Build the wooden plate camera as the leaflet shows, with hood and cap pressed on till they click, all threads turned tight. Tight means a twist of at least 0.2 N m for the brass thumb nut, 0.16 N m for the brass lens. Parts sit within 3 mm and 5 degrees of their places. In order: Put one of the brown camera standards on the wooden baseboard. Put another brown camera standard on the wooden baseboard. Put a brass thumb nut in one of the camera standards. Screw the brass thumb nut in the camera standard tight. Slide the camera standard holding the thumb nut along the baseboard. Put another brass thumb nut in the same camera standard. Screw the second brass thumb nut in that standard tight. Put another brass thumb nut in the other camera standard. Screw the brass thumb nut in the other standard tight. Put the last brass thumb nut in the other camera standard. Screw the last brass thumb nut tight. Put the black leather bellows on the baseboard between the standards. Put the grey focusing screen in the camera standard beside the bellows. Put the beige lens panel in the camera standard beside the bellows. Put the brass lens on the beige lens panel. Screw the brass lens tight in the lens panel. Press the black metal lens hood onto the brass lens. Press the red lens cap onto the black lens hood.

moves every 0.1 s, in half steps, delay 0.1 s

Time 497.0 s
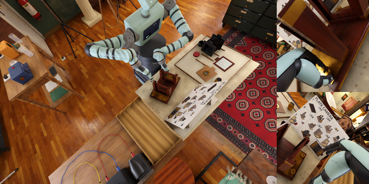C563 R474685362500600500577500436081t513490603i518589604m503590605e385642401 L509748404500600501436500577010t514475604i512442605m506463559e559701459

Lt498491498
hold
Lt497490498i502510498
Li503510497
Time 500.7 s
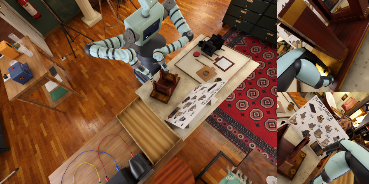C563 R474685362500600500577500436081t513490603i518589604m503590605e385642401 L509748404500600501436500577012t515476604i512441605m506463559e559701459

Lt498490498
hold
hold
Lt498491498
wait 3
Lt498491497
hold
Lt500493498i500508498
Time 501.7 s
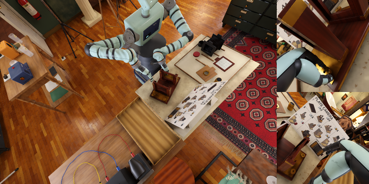C563 R474685362500600500577500436081t513490603i518589604m503590605e385642401 L509748404500600500436500577009t514475605i513442606m506463559e559701459

Lt500500499i500501499
Lt500505500i500496500
Li500496500
hold
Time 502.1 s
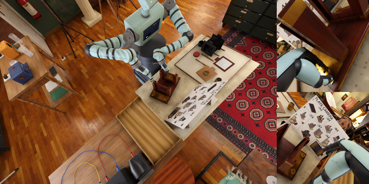C563 R474685362500600500577500436081t513490603i518589604m503590605e385642401 L509748404500600501436500577012t514476604i512441606m506463559e559701459

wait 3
Lt499501500i500501500m500500501
Lt499502500m500500503
hold
Lt500496500i500506499
Li500507499
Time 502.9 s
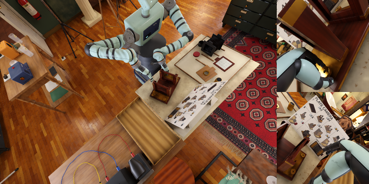C563 R474685362500600500577500436081t513490603i518589604m503590605e385642401 L509748404500600501436500577017t513480604i512439606m506464561e559701459

Li500506500
Lt500496500i501500500
Lt500501500i501502500
Lt500497499i501506498
Lt500495499i501509498m500500497
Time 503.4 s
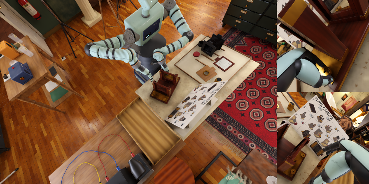C563 R474685362500600500577500436081t513490603i518589604m503590605e385642401 L509748404500600500436500577012t513477604i513441606m506463562e559701459

Lt500497499i500506499
Lt500497499i501506499
Lt500498499i501505499m500500497
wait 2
Lt500496500i500506499
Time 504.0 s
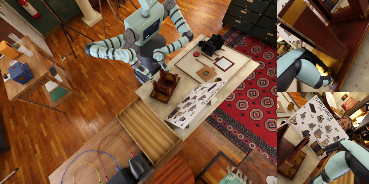C563 R474685362500600500577500436081t513490603i518589604m503590605e385642401 L509748404500600500436500577011t513476604i513443605m506463557e559701459

Lt500495499i500507498m500500499
Li501508498
Lt500498499i501505499m500500499
Lt500497499i501506499
Lt500496499i501507498
Lt500495499i501508498
Lt500494499i501509498m500499499
Lm500499498
hold
Lm500500498
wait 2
Li501505499m500500501
Lt500503500i500497500m500500502
Lt500505500i500495500m500500503
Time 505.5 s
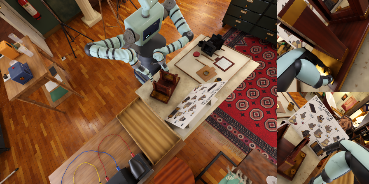C563 R474685362500600500577500436081t513490603i518589604m503590605e385642401 L509748404500600501436500577011t513476604i512443605m506462553e559701459

Li499496500m500500503
Lt501503500
Lt502501500m500500502
Lt502499500i500501500
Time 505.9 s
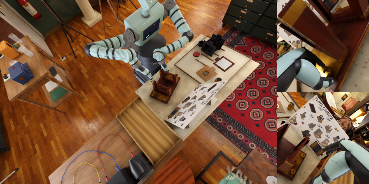C563 R474685362500600500577500436081t513490603i518589604m503590605e385642401 L509748404500600501437500577017t514480604i512438605m506463557e559701459

Lt501496500i501504500
Lt500491499i501509499m500500501
Lt500488498i502512498
Lt498490498i502511498
Lt497491498m500500501
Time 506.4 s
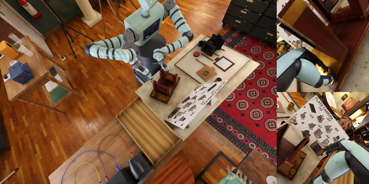C563 R474685362500600500577500436081t513490603i518589604m503590605e385642401 L509748404500600501436500577010t515475604i512442605m506463558e559701459

Lt496491498i502510498
Lt495490497i503511497
Li504511497
Lt496489498i505512497
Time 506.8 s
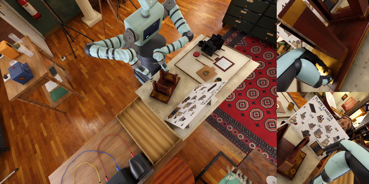C563 R474685362500600500577500436081t513490603i518589604m503590605e385642401 L509748404500600501436500577009t510475604i515443605m506463559e559701459

Lt496488498i504512497
Lt497487498i503512497
Lt499487498i501512497
Lt496497500i503502500
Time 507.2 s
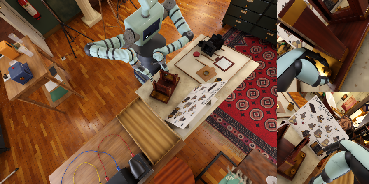C563 R474685362500600500577500436081t513490603i518589604m503590605e385642401 L509748404500600501436500577006t504473604i522446605m506463559e559701459

Lt495500500i504499500
Lt495502500i504497500
Lt500504500i501495500
Lt507507500i494493500
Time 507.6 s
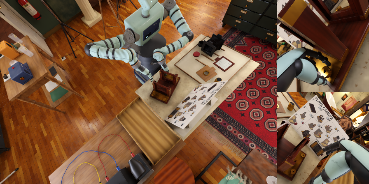C563 R474685362500600500577500436081t513490603i518589604m503590605e385642401 L509748404500600501436500577006t497472604i527446605m506463559e559701459

Lt513507500i487493500
Lt515506499i486495500
Lt511501499i491500500
Lt506495499i497506500
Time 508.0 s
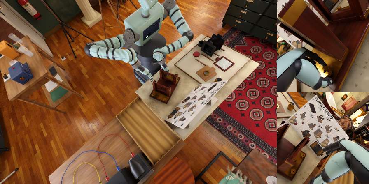C563 R474685362500600500577500436081t513490603i518589604m503590605e385642401 L509748404500600501436500577016t511479604i514438605m506463559e559701459

Lt501489498i500512498
Lt500488498i501512498
Lt497491498
Li502510498
Lt496491498i503511498
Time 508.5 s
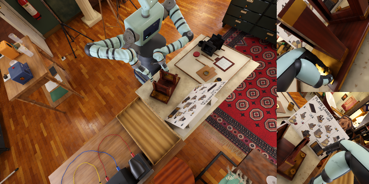C563 R474685362500600500577500436081t513490603i518589604m503590605e385642401 L509748404500600501437500577010t514475604i512442605m506463559e559701459

Lt495490498i504511497
Lt495489498i505511497
Lt495488498i505512497
Lt496487498i504512497
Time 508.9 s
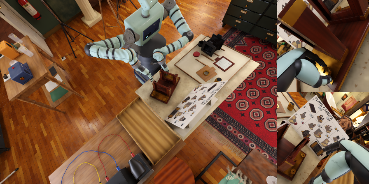C563 R474685362500600500577500436081t513490603i518589604m503590605e385642401 L509748404500600500436500577009t509475604i517444605m506463559e559701459

Lt498487498i502512497
Lt500487498i500511497
Lt495499499i503500500
Lt494502499i504497500
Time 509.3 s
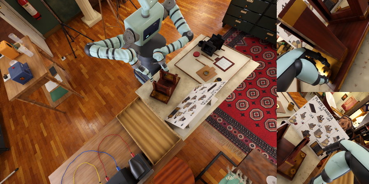C563 R474685362500600500577500436081t513490603i518589604m503590605e385642401 L509748404500600501436500577004t503472605i524448605m506463559e559701459

Lt496503499i502496500
L500498503t503506500i497493500
Lt511507500i490493500
Lt515507500i485494500
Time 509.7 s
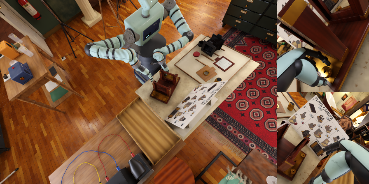C563 R474685362500600500577500436081t513490603i518589604m503590605e385642401 L509748404500600501436500577008t498474604i526444605m506463559e559702460

Lt513503500i489498500
Lt507497500i494504500
Lt503491499i500510499
Lt500488498i501512498
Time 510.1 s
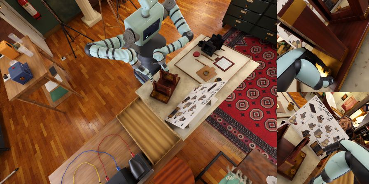C563 R474685362500600500577500436081t513490603i518589604m503590605e385642401 L509748404500600501436500577015t514479604i512439605m506463559e559702460

Lt498490498i502511498
Lt497491498
Lt497491498i503510498
Lt497490497i504511497
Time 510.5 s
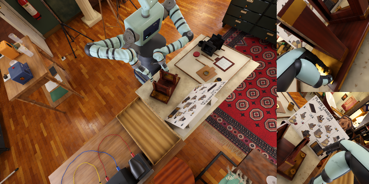C563 R474685362500600500577500436081t513490603i518589604m503590605e385642401 L509748404500600500436500577010t512475604i513443605m506463559e559702459

Lt496489497i505511497
Lt496488498i504512497
Lt496487498i503512497
Lt498487498i502512497
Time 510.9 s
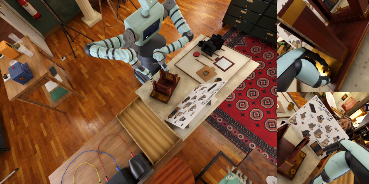C563 R474685362500600500577500436081t513490603i518589604m503590605e385642401 L509748404500600501436500577008t506474604i520445605m506463559e559702459

Lt499487498i500512497
Lt496498500i503501500
Lt495501500i504498500
Lt496502500i504497500
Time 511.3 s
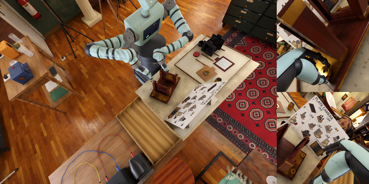C563 R474685362500600500577500436081t513490603i518589604m503590605e385642401 L509748404500600501436500577004t500471604i525448605m506463559e559702459

Lt500504500i499495500
Lt508507500i493493500
Lt514507500i486493500
Lt515505499i487495500
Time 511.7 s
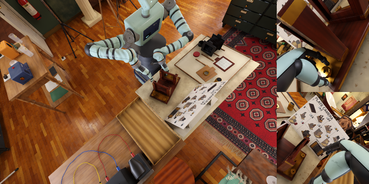C563 R474685362500600500577500436081t513490603i518589604m503590605e385642401 L509748404500600501436500577012t502476605i523441605m506463559e559702460

Lt510500499i492501500
Lt504493498i497508499
Lt501489498i501512498
Lt498489498i502511498
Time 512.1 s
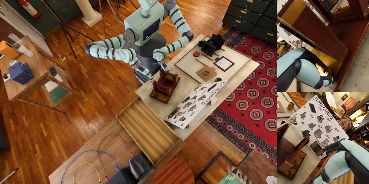C563 R474685362500600500577500436081t513490603i518589604m503590605e385642401 L509748404500600501436500577011t514476603i512442605m506463559e559702460

Li502510498
Lt497491498i502510498
Lt496491498i503510498
Lt495490498i504511498
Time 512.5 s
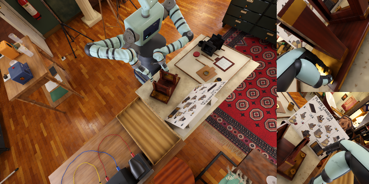C563 R474685362500600500577500436081t513490603i518589604m503590605e385642401 L509748404500600501436500577009t512475604i513443605m506463559e559702459

Lt496489498i505512497
Lt496488498i504512497
Lt498487498i503512497
Lt499487498i501512497
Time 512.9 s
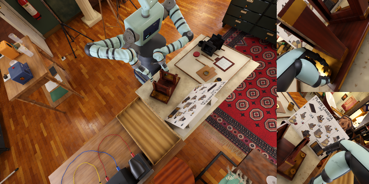C563 R474685362500600500577500436081t513490603i518589604m503590605e385642401 L509748404500600501436500577007t505473604i521445605m506463559e559702459

Lt496497500i503503500
Lt495500500i504499500
Lt495502500i505497500
Lt498503500i501496500
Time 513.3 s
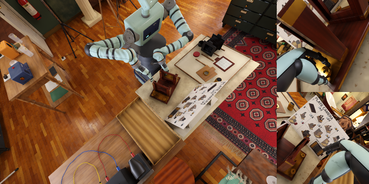C563 R474685362500600500577500436081t513490603i518589604m503590605e385642401 L509748404500600501436500577005t499472605i526447605m506463559e559702459

Lt505506500i495494500
Lt512507500i488493500
Lt516506499i486495500
Lt512502499i490499500
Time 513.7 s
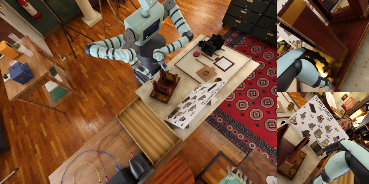C563 R474685362500600500577500436081t513490603i518589604m503590605e385642401 L509748404500600501436500577012t503477605i522441605m506463559e559702460

Lt506496499i495505500
Lt502490498i500511498
Lt500488498i501512498
Lt498491498i502510498
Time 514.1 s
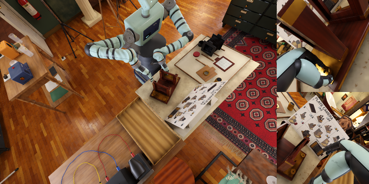C563 R474685362500600500577500436081t513490603i518589604m503590605e385642401 L509748404500600501436500577010t514475604i512442605m506463559e559702459

Lt497491498i502510498
Lt496491498i503510498
Lt496490498i504511497
Lt496489498i505511497
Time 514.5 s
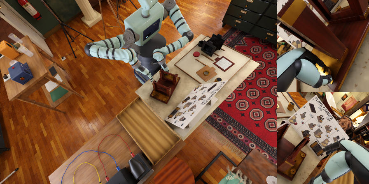C563 R474685362500600500577500436081t513490603i518589604m503590605e385642401 L509748404500600501436500577009t511475604i514443606m506463559e559702459

Lt496488498i505512497
Lt497487498i504512497
Li502512497
Lt500487498i499512497
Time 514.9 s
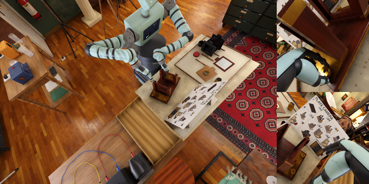C563 R474685362500600500577500436081t513490603i518589604m503590605e385642401 L509748404500600501436500577005t504472604i522446605m506463559e559702459

Lt496499500i503501500
Lt495501500i505498500
Lt496503500i503497500
Lt502505500i498494500
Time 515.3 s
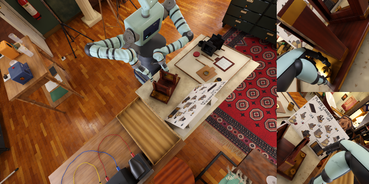C563 R474685362500600500577500436081t513490603i518589604m503590605e385642401 L509748404500600501436500577004t498472604i527447605m506463559e559702459

Lt510507500i491492500
Lt515507500i486493500
Lt514504499i488497500
Lt508499499i493503500
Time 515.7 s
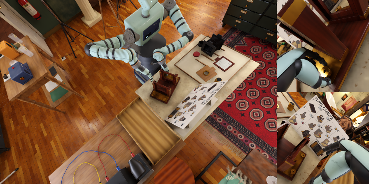C563 R474685362500600500577500436081t513490603i518589604m503590605e385642401 L509748404500600501436500577015t509478605i516438605m506463559e559702460

Lt503492498i498509499
Lt501488498i501512498
Lt498490498i502511498
hold
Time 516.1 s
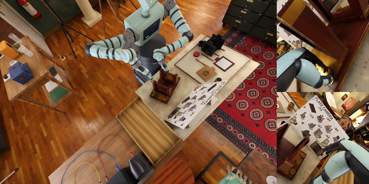C563 R474685362500600500577500436081t513490603i518589604m503590605e385642401 L509748404500600501436500577010t514475604i512442605m506463559e559702459

Lt497491498i503510498
Lt496490498i503511497
Lt495490498i504511497
Lt495489498i504512497
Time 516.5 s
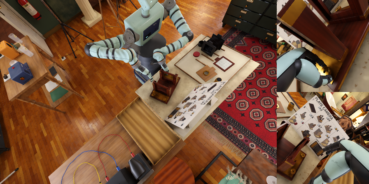C563 R474685362500600500577500436081t513490603i518589604m503590605e385642401 L509748404500600500436500577009t512475604i515443606m506463559e559702459

Lt495488498i504512497
Lt496487498i503513497
hold
Lt493497499i503502500
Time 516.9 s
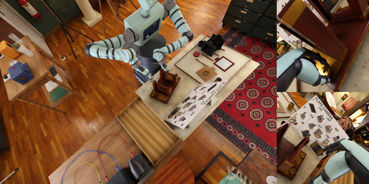C563 R473685362500600500577500436081t513490603i518589604m503590605e385642401 L509748404500600501436500577006t506473605i523447605m506463559e559702459

Lt492499499i504499500
Lt493500499i505498500
Lt499503500i501496500
Lt506507500i494493500
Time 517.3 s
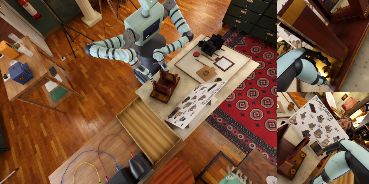C563 R474685362500600500577500436081t513490603i518589604m503590605e385642401 L509748404500600501436500577005t498472604i527446605m506463559e559702460

Lt513507500i487493500
Lt515506500i486495500
Lt511501499i491500500
Lt505494498i497506499
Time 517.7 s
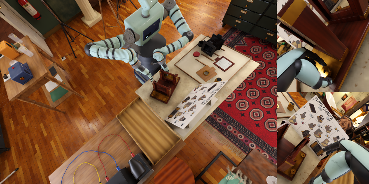C563 R474685362500600500577500436081t513490603i518589604m503590605e385642401 L509748404500600501436500577016t509479605i516439605m506463559e559702460

Lt501489498i500511499
Lt500488498i501512498
Lt498491498
Lt497491498i502510497
Lt496491498i504511497
